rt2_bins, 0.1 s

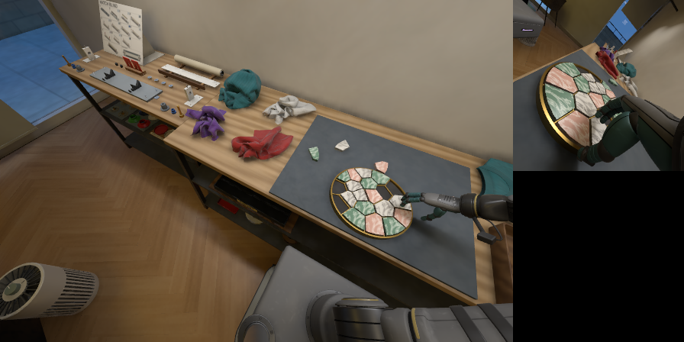R 467 -118 67, 0 9 -100, 24 97 9, 54, tips 12 6 105, 18 73 105, 3 72 105. Base. Camera 1 195 636, 49 29 -82, 51 -86 0

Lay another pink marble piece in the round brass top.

0 136 121 130 126 130 99 84 128 128 128 128 128 128 128 128 128 128 128 128
